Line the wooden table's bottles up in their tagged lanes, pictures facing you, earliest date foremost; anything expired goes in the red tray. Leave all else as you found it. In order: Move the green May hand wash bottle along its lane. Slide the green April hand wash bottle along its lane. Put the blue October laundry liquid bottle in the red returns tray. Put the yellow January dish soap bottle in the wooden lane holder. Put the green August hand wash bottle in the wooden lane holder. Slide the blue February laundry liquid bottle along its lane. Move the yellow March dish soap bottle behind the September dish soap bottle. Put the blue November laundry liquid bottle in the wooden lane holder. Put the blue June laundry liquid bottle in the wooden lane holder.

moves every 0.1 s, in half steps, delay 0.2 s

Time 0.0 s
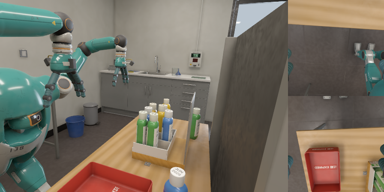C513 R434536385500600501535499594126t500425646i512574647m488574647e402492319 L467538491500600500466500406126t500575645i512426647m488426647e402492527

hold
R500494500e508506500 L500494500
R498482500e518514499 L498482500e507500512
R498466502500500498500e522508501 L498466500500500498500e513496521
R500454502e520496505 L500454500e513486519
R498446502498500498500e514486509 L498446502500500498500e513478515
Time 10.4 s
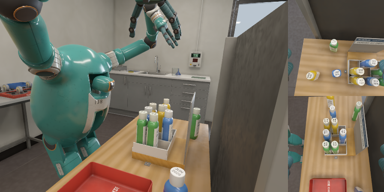C513 R507481381519582554594500467126t500425646i512574647m488574647e433473340 L538481474554582480466500406126t500575645i512426647m488426647e511473549

hold
hold
hold
hold
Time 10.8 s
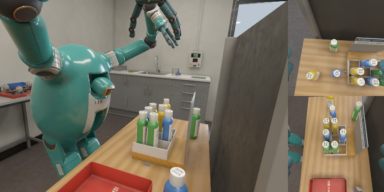C513 R507481381519582554594500467126t500425646i512574647m488574647e433473340 L538481474554582480466500406126t500575645i512426647m488426647e511473549

hold
hold
R499518509498496501500t500507500i500493500m500493500
R496542518496488501500t500512500i500488500m500488500
R497570531486466503500t500511500i500489500m500489500
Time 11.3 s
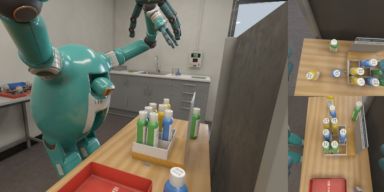C513 R507483382518582554595500468126t500427646i512572647m488572647e433473340 L538481474554581480466500406126t500575645i512426647m488426647e511473549

R496592542477442502500t500509499i500490499m500490499
R498606552473430502500t500507500i500489500m500489500e559520521
R497612555470426499500t500506500i500489500m500489500e558520525
R492612554470424494500t500506500i500488500m500488500e556526524
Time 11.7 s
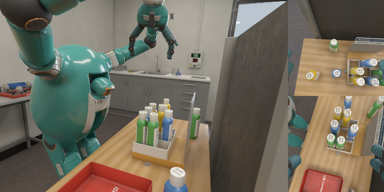C513 R506505392495591542599500512097t500441646i512555647m488555647e442478342 L538481474554582480466500406126t500575645i512426647m488426647e511473549

R490612555471424490500t500507500i500489500m500489500e551528524
R492614554473424484500t500507500i500489500m500489500e547530523
R492610552476426481500t500508500i500488500m500488500e542532521
R489608551482428479500t500508500i500488500m500488500e536536516
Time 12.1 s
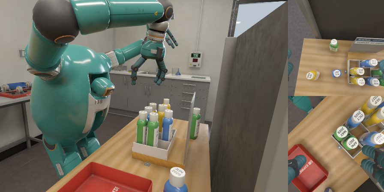C513 R504527402487598518580500559079t500448646i512544647m488544647e454484347 L538481474554582480466500406126t500575645i512426647m488426647e511473549

R490602547486432480500t500509500i500495500m500495500e531536514
R492576537489448483500t500509500i500495500m500495500
R495550526493466488500t500509500
R498526511497484493500t500501500
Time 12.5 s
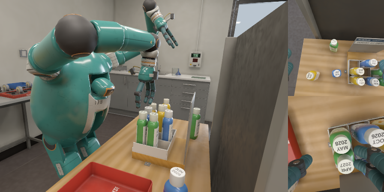C513 R502548412497600501543500590059t500458646i512534647m488534647e461491351 L538481474554581480466500406126t500575645i512426647m488426647e511473549

R499508503501496497500t500506499i500493499m500493499
Rt500505500i500499500m500499500
Rt500505500
R502502499500500500500t500502500i500498500m500498500
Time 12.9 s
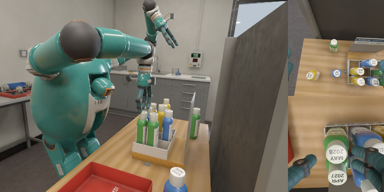C513 R502552413500600500536500593047t500466646i512529647m488529647e461493351 L538481474554582480466500406126t500575645i512426647m488426647e511473549

R504522500t500503500i500496500m500496500
R504540500t500511500i500488500m500488500
R504536500t500512500i500489500m500489500
R503520501t500512500i500495500m500495500
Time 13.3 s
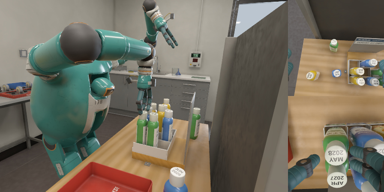C513 R503557413500600500536500593034t500472646i512523647m488523647e462495351 L538481474554582480466500406126t500575645i512426647m488426647e511473549

R500510500t500502499
R500502500t500508497i500493497m500495498
R500484500t500513494i500486495m500489496
R500462500t500518494i500484495m500487496
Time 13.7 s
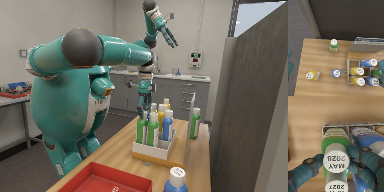C513 R503559414500600500536500593028t500476646i512522647m488520646e462497351 L538481474554582480466500406126t500575645i512426647m488426647e511473549

R500430500t500517494m500488496
R500404500
R500388500e490440512
R500384500e489436517
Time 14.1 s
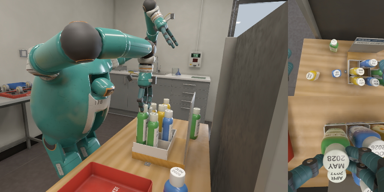C513 R503545414500600500536500593027t500476645i512521647m488519646e461490352 L538481474554581480466500406126t500575645i512426647m488426647e511473549

R500382500
R500386500499500503500
R504398499
R514416497e495452526
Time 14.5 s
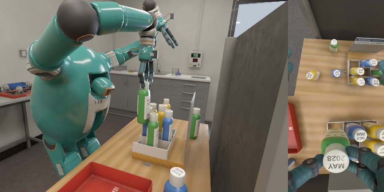C513 R503517413499600500536500593027t500476645i512521647m488519646e459478356 L538481474554582480466500406126t500575645i512426647m488426647e511473549

R542442487e497458527
R569466474e505470530
R586496468502500499500e518488532
R584514469e525506527
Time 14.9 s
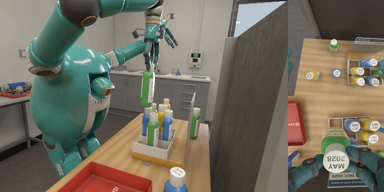C513 R514506409499600501536500593027t500476645i512521647m488519646e460469362 L537481474554581480466500406126t500575645i512426647m488426647e511473549

R558530478e523518515
R530532489
R509518497
R502508499
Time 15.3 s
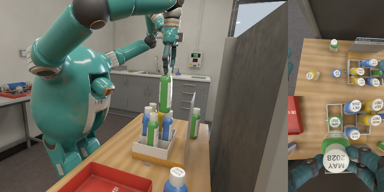C513 R525512405499600501536499593027t500476645i512521647m488519646e464472366 L538481474554582480466500406126t500575645i512426647m488426647e511473549

hold
hold
R499516498500496500500
R499540498502494499500
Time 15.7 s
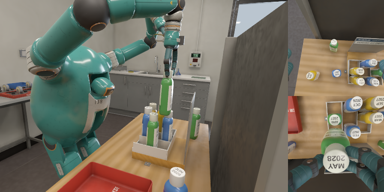C513 R525513405500600501536499593027t500476645i512521647m488519646e464472365 L538481474554582480466500406126t500575645i512426647m488426647e511473549

R501568497
R501588497
R500600500e503540480
R500602500e504540483
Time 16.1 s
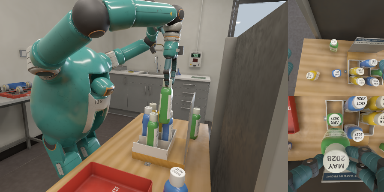C513 R525527405500600502533499594027t500476645i512521647m488519646e465479361 L538481474554582480466500406126t500575645i512426647m488426647e511473549

R500594500e506542487
R498584501e507540489
R500572500e506534493
R502562499e505532496
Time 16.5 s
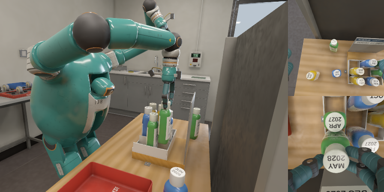C513 R525548405500600501533499594027t500476645i512521647m488519646e466488358 L538481474554581480466499406126t500575645i512426647m488426647e511473549

R504540499502498499500e504520499
R500526500
R500512500
hold
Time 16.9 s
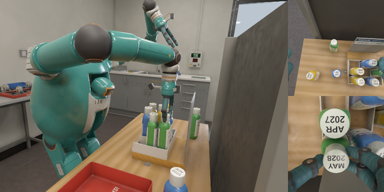C513 R525559404500600502532498595027t500476645i512521647m488519646e467494357 L538481474554582480466500406126t500575645i512426647m488426647e511473549

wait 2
Rt500509497i500492497m500494498
Rt500499500i500499500m500499500
R500498500t500498500i500501500m500502500
R500496500t500498500i500503500m500503500
R500484500t500497500i500504500m500504500
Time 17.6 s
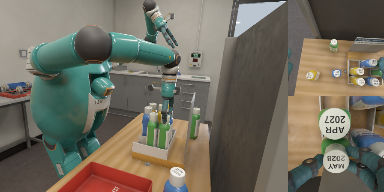C513 R525559405500600502532498595029t500475645i512522647m488520646e467494358 L538481474554582480466500406126t500575645i512426647m488426647e511473549

R496468501t500493500i500509500m500510500
R487456505498502501500t500494500i500507500m500511500
R474454510t500497500m500508500
R457468516498502501500m500503500
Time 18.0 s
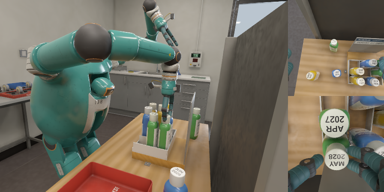C513 R525554405500600502533498595041t500470645i512528647m488527647e466491358 L538481474554582480466500406126t500575645i512426647m488426647e511473549

R448490520496504500500
R459510517m500499500e491490493
R478520510e497498497
R493516503
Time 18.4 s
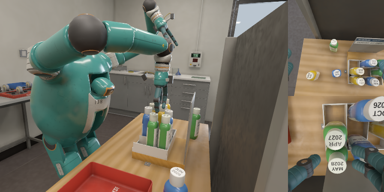C513 R516549408500600499535500594046t500468645i512531647m488532647e463487355 L538481474554582480466500406126t500575645i512426647m488426647e511473549

R498506501
R500502500
hold
R500504500t500504500i500495500m500496500
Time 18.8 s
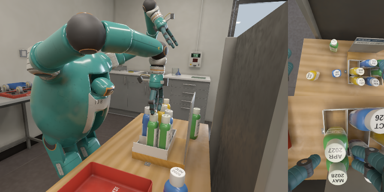C513 R514552409500600499535501594046t500468645i512531647m488531647e463488355 L538481474554582480466500406126t500575645i512426647m488426647e511473549

R499520498t500512500i500487500m500488500
R499538496t500512500m500488500
R499534498t500502500i500498499m500499500
R500522500t500504498i500496498m500498499
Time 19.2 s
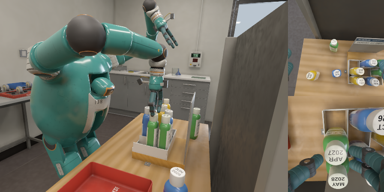C513 R514557409500600499535501594029t500476646i512523647m488522647e464490355 L538481474554582480466500406126t500575645i512426647m488426647e511473549

R500512500t500511496i500491497m500494498
Rt500517494i500487496m500488496
R500494500
R498486501t500516494i500486496m500489497
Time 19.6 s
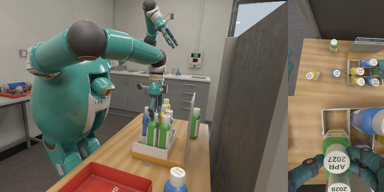C513 R514559409500600499535501594028t500477645i512523646m488521646e464491354 L538481474554582480466500406126t500575645i512426647m488426647e511473549

R485486506502502499500t500514495i500487496m500490497
R471492513t500516495i500485496m500489497
R457498516502500499500
R453498517
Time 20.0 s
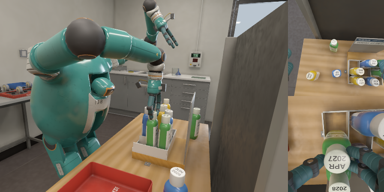C513 R509557411500600500535500594027t500478645i512522646m488521646e463490353 L538481474554581480466500406126t500575645i512426647m488426647e511473549

R464502513t500516494e491490493
R479506508
R491508503t500513495i500487496m500491497
R496506501t500511496i500490497m500493497
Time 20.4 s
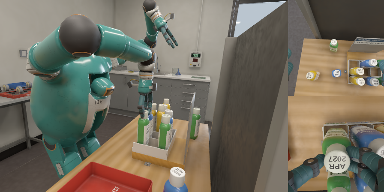C513 R503558413501600501535499594027t500478645i512522647m488521646e461489352 L538481474554582480466500406126t500575645i512426647m488426647e511473549

R498504501
Rm500493498
Rt500512496i500489497m500492498
Rt500513495i500487496m500491497
Rt500511496i500490497m500492498
R500502500t500504499i500497499m500497499
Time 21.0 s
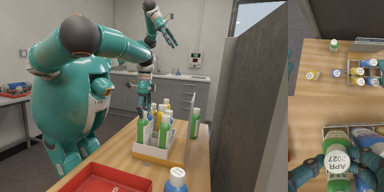C513 R502559413500600501535499594027t500478645i512523647m488521646e461490352 L538481474554582480466500406126t500575645i512426647m488426647e511473549

R500500500t500499500i500501500m500501500
Rt500498500i500502500m500502500
R499496498t500497500i500503500m500503500
R499476498t500496500i500504500m500504500
R501456504t500493500i500506500m500507500
R508442521m500506500
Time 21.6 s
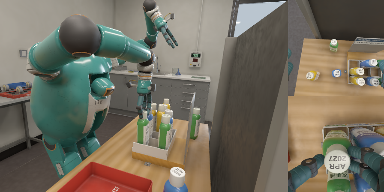C513 R502557413500600501535499594035t500474645i512526647m488525646e461489352 L538481474554582480466500406126t500575645i512426647m488426647e511473549

R515442539
R525468561
R530500576498502501500e548492565
R523524557
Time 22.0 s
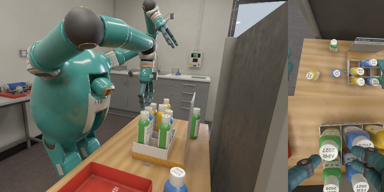C513 R505546421500600501535499594045t500468645i512531647m488530646e465484359 L537481474554581480466500406126t500575645i512426647m488426647e511473549

R511534530
R502528510
hold
hold
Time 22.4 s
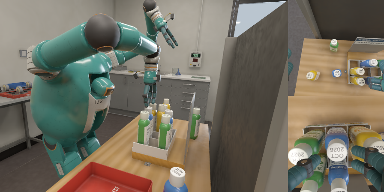C513 R509552430500600500536500593046t500468645i512531647m488531646e471486366 L538481474554582480466500406126t500575645i512426647m488426647e511473549

hold
R500518500t500503501i500495500m500497501
R500536500t500511501i500487500m500489501
R498534501t500512500m500489500
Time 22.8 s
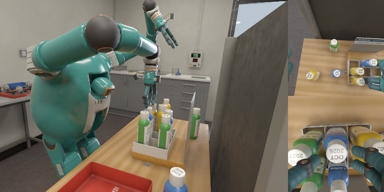C513 R509555430500600500536500593043t500470646i512529647m488530647e471487366 L538481474554581480466500406126t500575645i512426647m488426647e511473549

R500520500t500503499i500498499m500498499
R500510500t500505498i500495498m500497499
R500504500t500512496i500491497m500493498
R500482500t500518494i500486496m500487496
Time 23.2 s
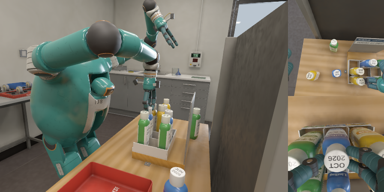C513 R508558430500600500536500593031t500476645i512523646m488523646e472489366 L537481474554581480466500406126t500575645i512426647m488426647e511473549

R502458499
R502424499t500517494i500485495m500487496
R500398500e485446506
R498384501e483438511
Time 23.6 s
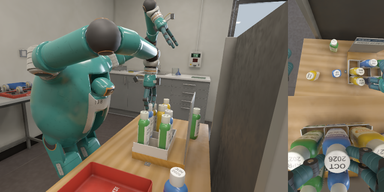C513 R509547430500600500536500593027t500478645i512522646m488522646e471486366 L538481474554581480466500406126t500575645i512426647m488426647e511473549

R499380498e481442513
R499380496e479446512
R496386489e478450510
R488408468e473464491
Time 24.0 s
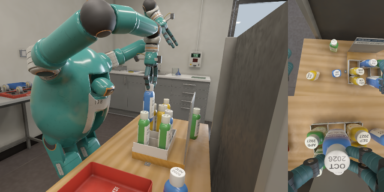C513 R509524429500600500536499593027t500478645i512522646m488521646e466473368 L538481474554581480466499406126t500575645i512426647m488426647e511473549

R479432444e463476469
R469462418e451494443
R461484401e439506427
R457502390e430516421
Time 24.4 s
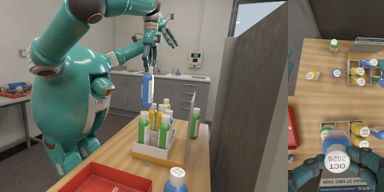C513 R503508415500600501536499593027t500478645i512522646m488521646e458467361 L538481474554581480466499406126t500575645i512426647m488426647e511473549

R457504390e426518427
R457504390e417520431
R457512390e415524438
R457518390500500500500e412522447
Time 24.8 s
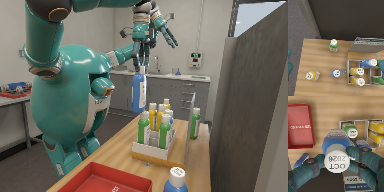C513 R493510390501600501536499593027t500478645i512522646m488521646e441472345 L538481474554582480466499406126t500575645i512426647m488426647e511473549

R458528392
R459538396
R462548403500500500500
R465566413
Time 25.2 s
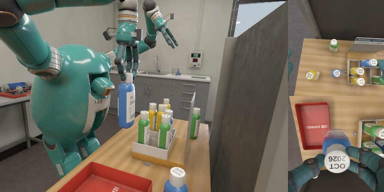C513 R485516370501600501536499593027t500478645i512522646m488521646e422478334 L538481474554582480466500406126t500575645i512426647m488426647e511473549

R472580425
R479590444501500502500
R486590463
R493574481
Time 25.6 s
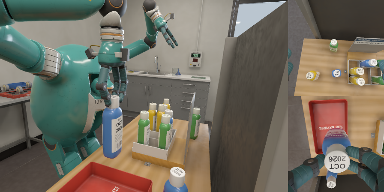C513 R478536352500600502536498593027t500478645i512522646m488521646e408484330 L538481474554582480466499406126t500575645i512426647m488426647e511473549

R496550495
R498522501
R500504500
hold
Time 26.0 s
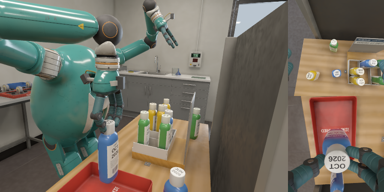C513 R477545350500600501536499593027t500478645i512522646m488521646e405487329 L538481474554582480466500406126t500575645i512426647m488426647e511473549

R500498500
R500500500
R500514500
R500532500499500498500
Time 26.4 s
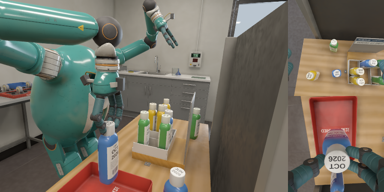C513 R477546350500600501536499593027t500478645i512522646m488521646e405487329 L538481474554582480466500406126t500575645i512426647m488426647e511473549

R498552501e500504496
R500562500e504508499
R501562502e507512497
R501556502
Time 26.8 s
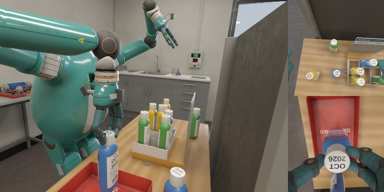C513 R477556350501600501536499593027t500478645i512522646m488521646e406489329 L538481474554582480466500406126t500575645i512426647m488426647e511473549

R501538502
R498522501
R500508500
hold
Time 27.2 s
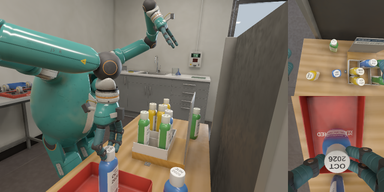C513 R477566350501600501536499593027t500478645i512522646m488521646e407491328 L538481474554581480466500406126t500575645i512426647m488426647e511473549

hold
hold
Rt500512496i500489497m500490497 L500518506500498500500t500496500i500504500m500504500e491498516
Rt500504499i500496499m500496499 L502538516501494504500t500488500i500512500m500512500e485500529
R498500501t500499500i500501500m500501500 L506564528502478512500t500488500i500512500m500512500e483498530
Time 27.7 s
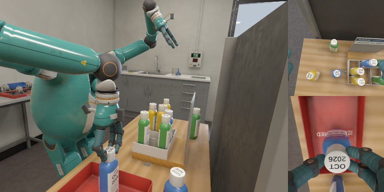C513 R477566350501600501536499593027t500478645i512522646m488522646e407492328 L538483475554582480466500406126t500574646i512427647m488427647e510473550

R497496499t500498500i500502500m500502500 L508584533503462518500t500490500i500511500m500511500e491504521
R500484500t500497500i500503500m500503500 L508600538505456524500t500493500i500511500m500511500e503520514
R503464501t500496500i500504500m500504500 L509604541503452526500t500494500i500511500m500511500
R503444507t500493500i500506500m500508500 L510608545499450526500t500495500i500511500m500511500
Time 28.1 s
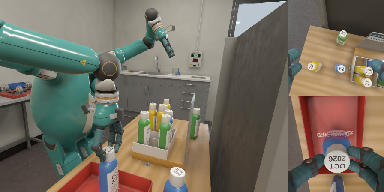C513 R477564350501600501536499593032t500475645i512524647m488524646e407491328 L539500482547588495490499401101t500560646i512442647m488442647e508474555

R504434518 L510610545497450527500t500494500i500511500m500511500
R514442537m500504500 L510606543495450526500t500493500i500511500m500511500
R520460554i500502500 L510608543492450524500t500492500i500511500m500511500
R520478552499500503500 L510608545490452525500t500491500i500512500m500512500
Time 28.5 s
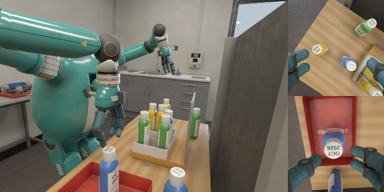C513 R479551356501600501536499593045t500468645i512530647m488531646e408488329 L540527493525597508533499406078t500552646i512457647m488457647e510483559

R515492539 L510608545488452524500t500491500i500510500m500510500e485532535
R506498521 L510602543486454520500t500491500i500505500m500505500e484534536
L506592540487458518500t500491500i500504500m500504500
R500500500 L505570530488466513500t500489500
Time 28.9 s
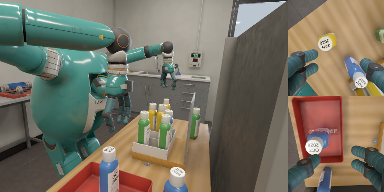C513 R482549363500600500536500593046t500468645i512531647m488531646e415488330 L542548502507600505561500421059t500543646i512467647m488467647e507491567

L505546519490478508500t500497499i500505499m500505499
L502524510495490504500t500497500i500501500m500501500
Lt500497500
L500500500t500497500
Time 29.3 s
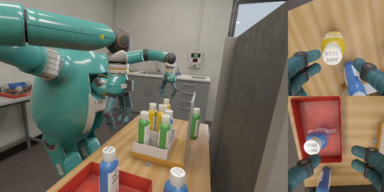C513 R482549364500600500536500593046t500468645i512531647m488531646e415488329 L543560507500600499575500434048t500535646i512470647m488470647e504495571

Li500499500m500499500
L499504498t500495500i500505500m500505500
L496522500t500487500i500513500m500513500
L492542501
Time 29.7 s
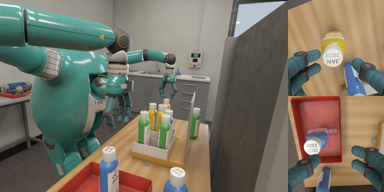C513 R482549363500600500536500593046t500468645i512531647m488531646e415488329 L542560507500600499575500433045t500532646i512470647m488470647e504496571

L494538500t500497499i500503499m500503499
L498522501t500495498i500504498m500503498
L500512500t500493497i500505498m500503498
L502502499t500491498i500508499m500506499
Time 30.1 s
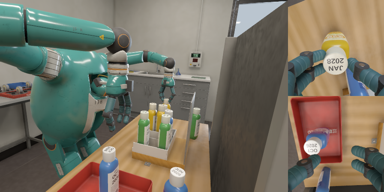C513 R482549363500600500536500593046t500468645i512531647m488531646e415488329 L541567507500600500575500433030t500524645i512477647m488478646e505498572

L502484499500498500500t500491498i500509498m500506499
L503460497500492500500t500490498m500507499
L505426492500474500500t500489497i500510497m500508498
L510402488502456499500t500488496i500511497
